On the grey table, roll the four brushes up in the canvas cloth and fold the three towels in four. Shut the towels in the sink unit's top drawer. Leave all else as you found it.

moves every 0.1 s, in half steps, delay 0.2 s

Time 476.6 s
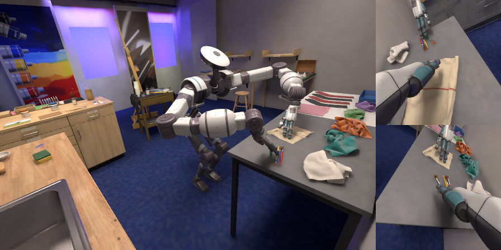C524 R586644440476597492591525534035t573628591i538677619m507690626e469596460 L673647525513597521547476585035t573372592i538323619m506310625e701562642

R515500491
R515500491
R515502491
R513502491
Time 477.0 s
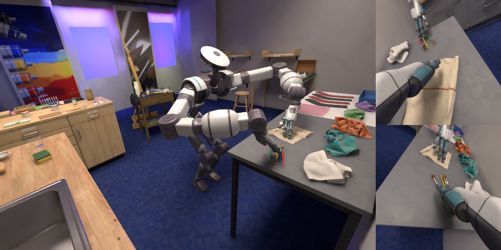C524 R589644439476597492591525534035t573628591i538677619m507690626e472597459 L673647525513597521547476585035t573372592i538323619m506310625e701562642

R513502491
R515500493
R513500493
R511500493
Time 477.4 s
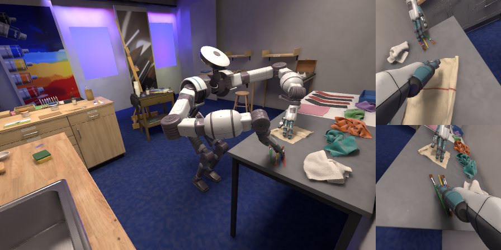C524 R591644437476597492591525534035t573628591i538677619m507690626e474597459 L673647525513597521547476585035t573372592i538323619m506310625e701562642

R506502494
R504502496
R502502498
Rm499500500
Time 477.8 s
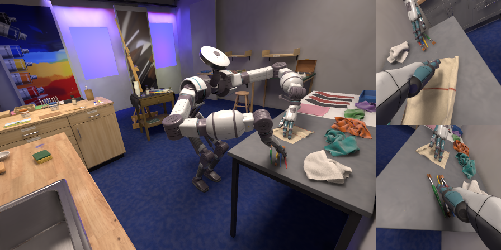C524 R593644436476597491591525534035t573628591i538677619m507690626e477598458 L673647525513597521547476585035t573372592i538323619m506310625e701562642

hold
hold
R502502498
R504502498
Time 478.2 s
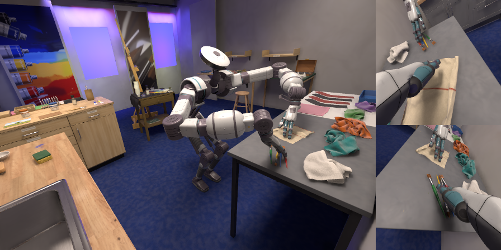C524 R594644436476597491591525534035t573628591i538677619m506690625e477598458 L673647525513597521547476585035t573372592i538323619m506310625e701562642

R506500496
R508500495
R511502493m500500501
R511502493
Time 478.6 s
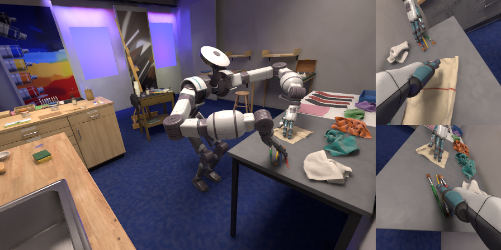C524 R594644435476597491591525534035t573628591i538677619m506690625e478598458 L673647525513597521547476585035t573372592i538323619m506310625e701562642

R511500493m500499500
R511500493m500497503
R511502493m500499500
R508504495m499502497
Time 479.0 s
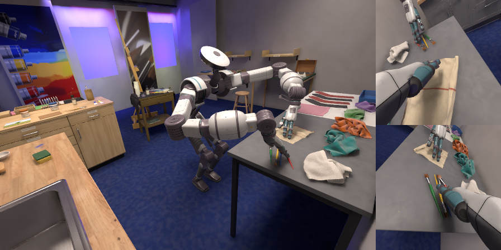C524 R597644434476597492591525534034t573628591i538677619m507689627e480598458 L673647525513597521547476585035t573372592i538323619m506310625e701562642

R506504496m499503495
R504504496m498503494
hold
Rm499502495
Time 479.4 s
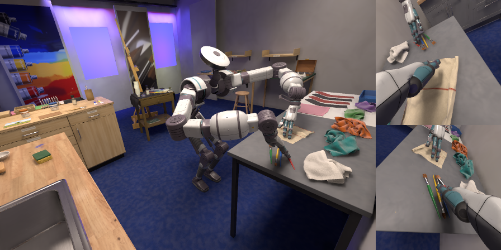C524 R598644433477597492591525534034t573628591i538677619m507689628e482598458 L673647525513597521547476585035t573372592i538323619m506310625e701562642

Rm499500498
R502500500m500499502
Rm501498504
R500494500e500490498
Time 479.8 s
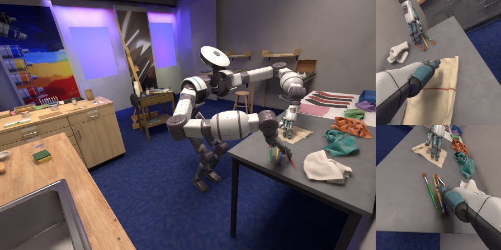C524 R598644433476597491590525534035t573628591i538677619m505689624e483598457 L673647525513597521547476585035t573372592i538323619m506310625e701562642

R500486498
R500474498m501500500
R502464498m500502499
R502460498500504500500
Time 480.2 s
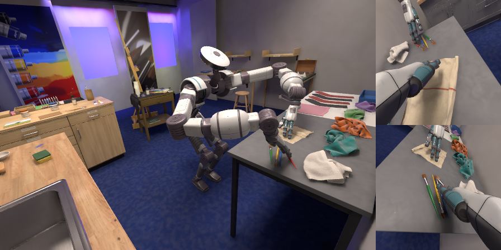C524 R598642433476597491591526534034t573628591i538677619m506688627e483597457 L673647525513597521547476585035t573372592i538323619m506310625e701562642

R504462500500508498500
R504474502500514496500m500501498
R504488504500520494500m500502497
R505496508501522492500m500502497
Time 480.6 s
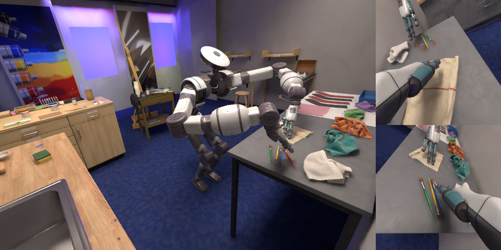C524 R599634433477597493593524529035t573628591i538677619m506690626e483594457 L673647525513597521547476585035t573372592i538323619m506310625e701562642

R509496515501522492500m500502497
R511496519501520492500e482494503
R513498521501522492500m500502497
R512498525501522492500
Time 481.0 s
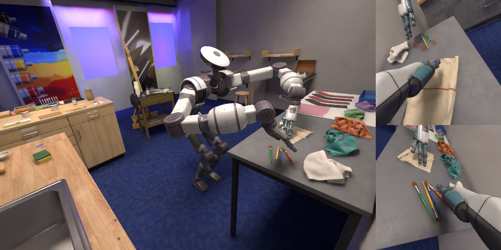C524 R601633436481598496597519514034t573628591i538677619m506688629e479594458 L673647525513597521547476585035t573372592i538323619m506310625e701562642

R514500529503522492500
R516498531503520492500m500503496
R517500535501520492500
R517500535501520492500
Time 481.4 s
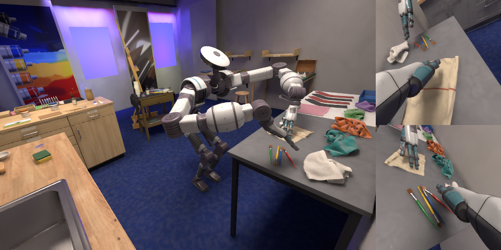C524 R604633442486599500599514498033t573628591i538677619m506687630e476595458 L673647525513597521547476585035t573372592i538323619m506310625e701562642

R516500531500518494500
R512500525500512496500
R509502519500508496500
R505502510
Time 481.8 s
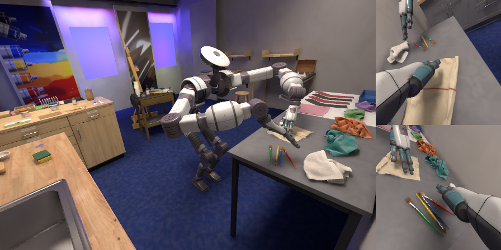C524 R608633448490600501598510485033t573628591i538677619m506686630e475595458 L673647525513597521547476585035t573372592i538323619m506310625e701562642

hold
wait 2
Rt502499501i500499502
Rt517485509i498492509m500498501
Rt526452531i495475523m499481514
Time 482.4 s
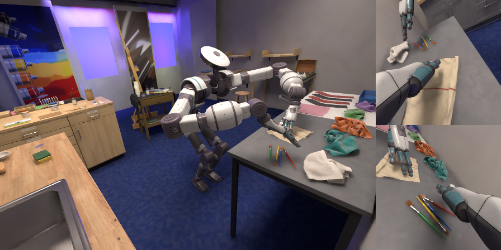C524 R608633450491600501598509484033t573628591i538677619m506686630e475596459 L673647525513597521547476585035t573372592i538323619m506310625e701562642

Rt508417550i494464527m499464520
Rt461395552i495466521m500458517
Rt427406530i497479511m500466508
Ri498489505
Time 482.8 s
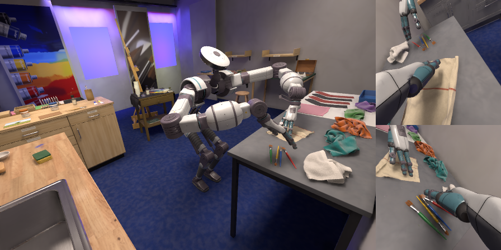C524 R608633450491600501598509484057t598582623i533654642m506665646e475596459 L673647525513597521547476585035t573372592i538323619m506310625e701562642

Rt469480499
Rt488491497
Rt494501499i500496501m500496500
R502502500500502500500t497505500i500493501m500493500
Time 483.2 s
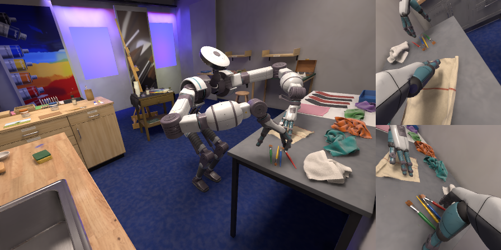C524 R608633450491600501598509484119t527491654i530631653m506631654e475596459 L673647525513597521547476585035t573372592i538323619m506310625e701562642

R504504502500504498500t499510500i500491501m500491500
R506506506500506498500t500510500i500491500m500490500
R505506508500508498500t500510500i500491500m500490500
R507506511500508496500t500510500i500490500m500489500
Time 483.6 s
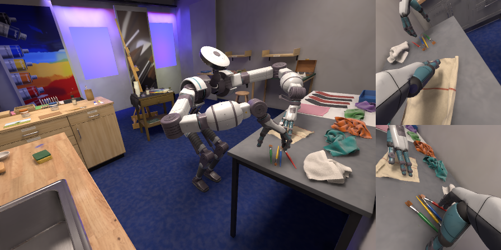C524 R609633450492600501598508482107t522496653i529623655m506624654e475596459 L673647525513597521547476585035t573372592i538323619m506310625e701562642

R507508511500510496500t500511500i500490500m500489500
R507510513498510496500t500511500i500490500m500489500e500496500
R509510513498510496500t500511500i500490500m500490500
R509508511498510496500t500510500i500490500m500490500
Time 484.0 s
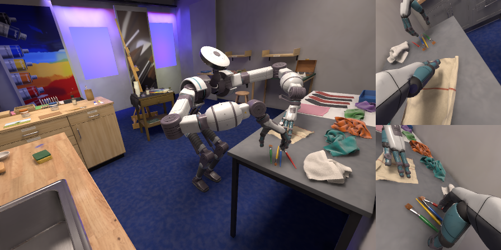C524 R610634452494600502597506476080t522509653i529610655m506610654e475597459 L673647525513597521547476585035t573372592i538323619m506310625e701562642

R509508511500510496500t500509500i500489500m500489500
R509510511500510496500t500508500i500489500m500489500
R509510511498510496500t500508500i501489500m500489500
R507508511498508498500t500498500i501499500m500499500
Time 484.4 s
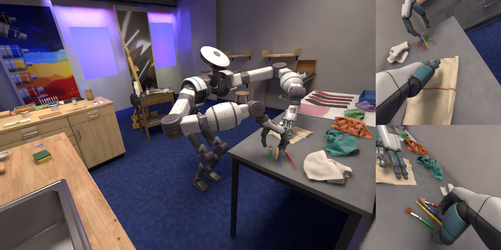C524 R612636454497600501595503469054t522522653i529596655m506596654e475597459 L673647525513597521547476585035t573372592i538323619m506310625e701562642

R505508508500506498500t500504499i500497499m500498499
R504506506500506498500t500501500i500497500m500497500
Rt500504500i500496500
Rt500503500i500497500m500497500
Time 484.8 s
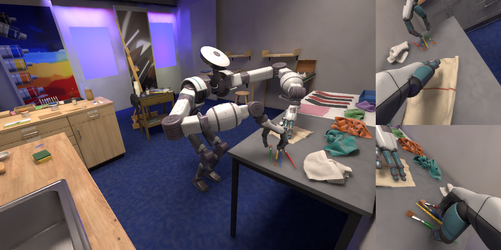C524 R614638457499600500593501463042t521526653i530589654m506589654e475598459 L673647525513597521547476585035t573372592i538323619m506310625e701562642

Rm500499500
Rt500509498i500495499m500497499
Rt500501500i500499500m500499500
R502502500t500502501i500498501m500497501
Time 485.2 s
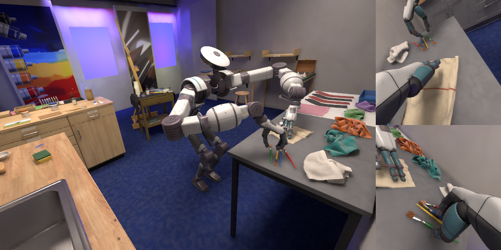C524 R614638457500600500592500462030t522533653i530583654m506584654e475599459 L673647525513597521547476585035t573372592i538323619m506310625e701562642

R500504502t500501501i500498501m500496501
R500508504t500500501i500499500m500499500
R498510506t500505499i500496499m500498499
R497514510t500501500i500499500m500499500
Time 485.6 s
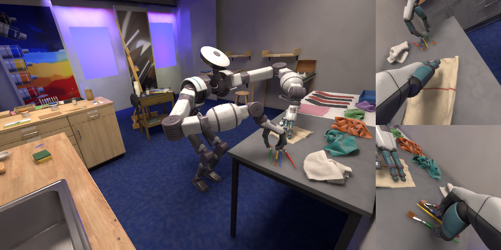C524 R614639457500600500592500462025t522535653i530581655m506581655e475599459 L673647525513597521547476585035t573372592i538323619m506310625e701562642

R497518510500498500500t500502500i500499500m500499500
R499522508t500506499i500497499m500498499
R500524504t499500500i500501500m500499500
R500524502t500498500i500501500
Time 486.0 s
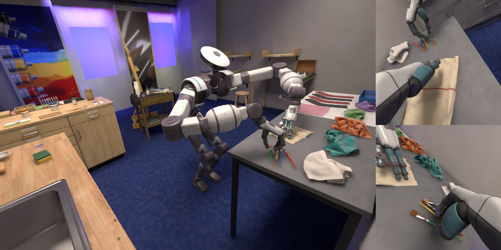C524 R613642459500600500593500462020t522538653i530578654m506579654e475600459 L673647525513597521547476585035t573372592i538323619m506310625e701562642

R500520500i500502501m500501501
R500516500
R500512500
R500508500
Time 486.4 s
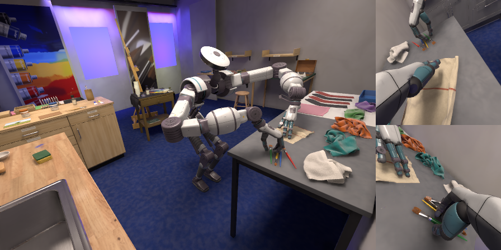C524 R613646460500600500593500462022t521537653i530580655m506579655e474602460 L673647525513597521547476585035t573372592i538323619m506310625e701562642

hold
hold
Ri500498500m500498500
Rt500504501i500495500m500495500
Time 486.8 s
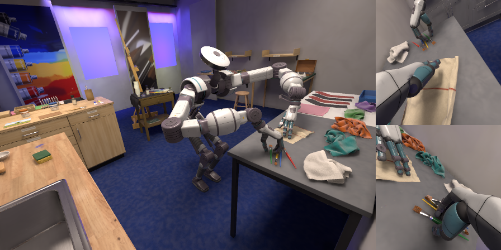C524 R613647460500600500593500462023t521536653i530580655m506579655e474603460 L673647525513597521547476585035t573372592i538323619m506310625e701562642

Ri500494500m500494500
Rt500505500i500494500m500494500
Rt500507500i500494500m500494500
Ri500494500m500494500
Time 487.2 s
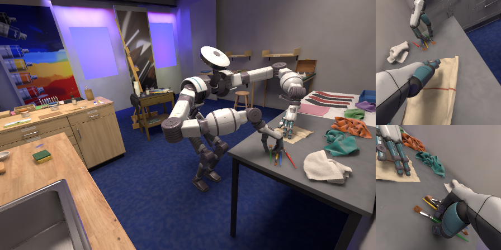C524 R613647460500600500593500462014t522540654i530574655m506574655e474603460 L673647525513597521547476585035t573372592i538323619m506310625e701562642

Rt500503500m500494500
Rt500504498i500497498m500499498
Rt500508497i500496498m500499498
hold
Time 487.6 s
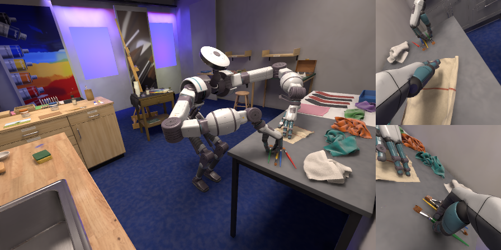C524 R613647460500600500593500462007t522542654i530570656m506569656e474603460 L673647525513597521547476585035t573372592i538323619m506310625e701562642

Rt500508498i500495499m500497499
hold
hold
hold
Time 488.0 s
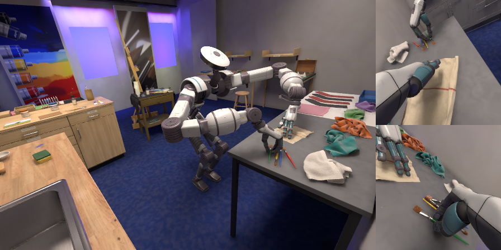C524 R613647460500600500593500462005t522545653i530570655m506570654e474603460 L673647525513597521547476585035t573372592i538323619m506310625e701562642

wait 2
R500502498
R500500498
R500496498
R500492500
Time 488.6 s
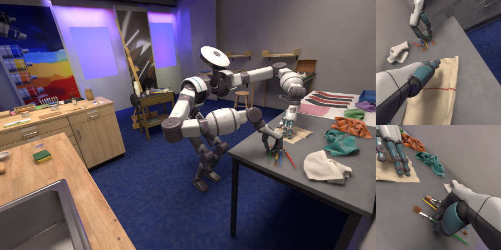C524 R613647460500600500593500462002t522546653i530568655m506569654e474603460 L673647525513597521547476585035t573372592i538323619m506310625e701562642

R502488500i499497499
R502484500m500499500
R500482500t500503499i500497499m500499500
R500482500t500497501i500501501m500500501e500486498
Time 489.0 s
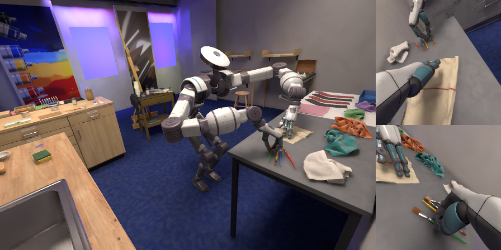C524 R613644460500600500593500462000t521550652i529566654m506567654e475602460 L673647525513597521547476585035t573372592i538323619m506310625e701562642

R500484498t500501502i500499501m500498501
R500486498t500501501
R500492500t501500500m500499500
R500494500t501504498i500496498m500498499
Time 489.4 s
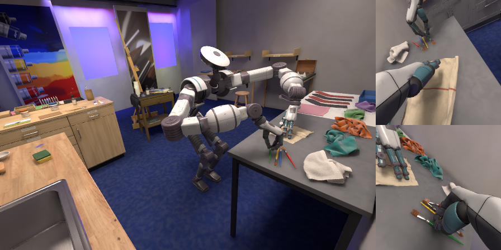C524 R613641460500600500593500462000t521549654i530566655m506565655e475600459 L673647525513597521547476585035t573372592i538323619m506310625e701562642

Rt501509498i500493498m500497499
Rt501510498i500493498m500497499
Rt500503499i500497499m500499500
Rt500501499i500498499m500501500 L500500500500500500500
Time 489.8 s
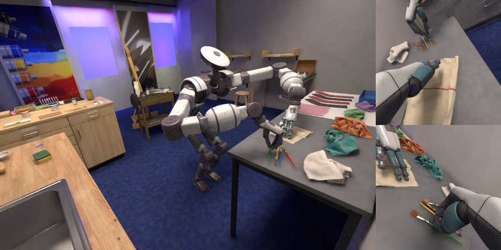C524 R613640460500600500593500462000t521551653i530565655m506563654e475599459 L673647525513597521547476585035t573372592i538323619m506310625e701562642

hold
Rt501504499i500497499
hold
Rm500499500
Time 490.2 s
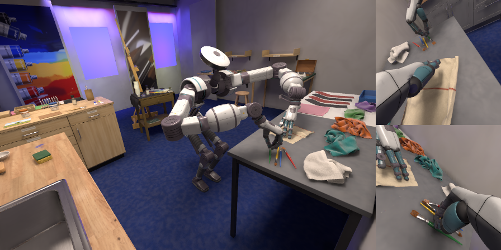C524 R613640460500600500593500462000t521550653i530565655m506564654e475599459 L673647525512597520547476585035t573372592i538323619m506310625e701562643

Ri500498499
Rt500493502i500511503m500496496
Rt499471504i498528504m502486477
Rt499457503i496549501m502486455
Rt501450498i493550495m502495453
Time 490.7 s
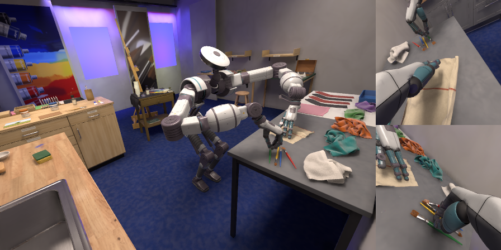C524 R613640460500600500593500462000t521547654i530572657m506560650e475599459 L673647525512597520547476585035t573372592i538323619m506310625e701562643

Rt502468496i493533494m500505467
Rt501478495i495516495
Ri498505498m500503494
hold
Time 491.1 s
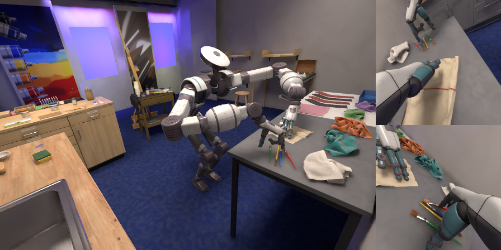C524 R613640460500600500593500462075t522494654i523626654m508552596e475599459 L673647525512597520547476585035t573372592i538323619m506310625e701562643

Rt500504501i500491502
Rt500509501i500488502
Rt500512501i500487501
Rt500511500i500489500
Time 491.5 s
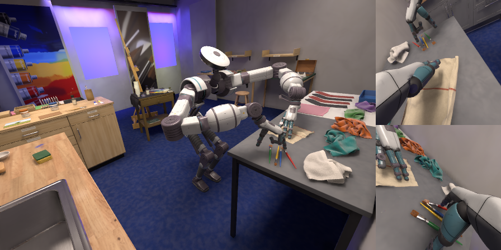C524 R613640460500600500593500462079t522490653i522623654m508554593e475599459 L673647525512597520547476585035t573372592i538323619m506310625e701562643

Rt500510500i500490500
Rt500510500i500490498
Rt500510499i500489492
Rt500510494i501490487
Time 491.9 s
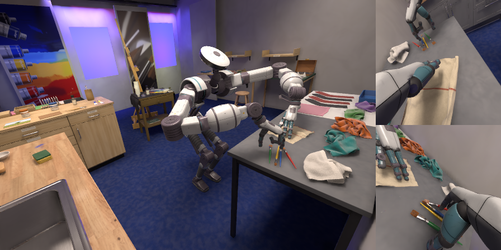C524 R613640460500600500593500462059t522503653i522610654m508554593e475599459 L673647525512597520547476585035t573372592i538323619m506310625e701562643

Rt502511486i503491484
Rt502510482i502492489
Rt502507487i502491495
Rt500507493i501491499
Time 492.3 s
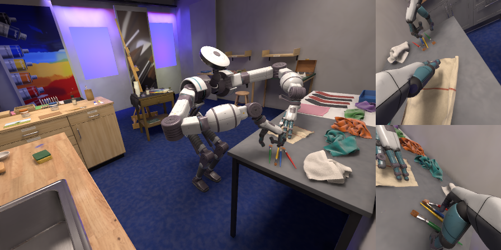C524 R613640460500600500593500462036t523517647i523594640m508554593e475599459 L673647525512597520547476585035t573372592i538323619m506310625e701562643

Rt500508498i501495500
Rt500509499i501495500
Rt500507500i500496500
Rt500502500i500497500
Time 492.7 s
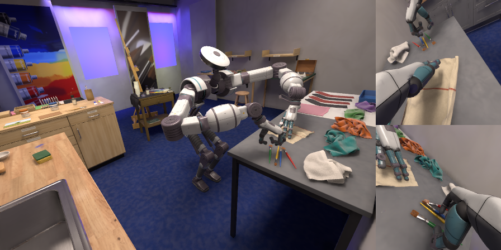C524 R613640460500600500593500462021t524528633i525584635m508554593e475599459 L673647525512597520547476585035t573372592i538323619m506310625e701562643

Rt500501500
Rt500502500
Rt500499500
Rt500501499i500497499m500500499
Rt500501500i500499500m500501500
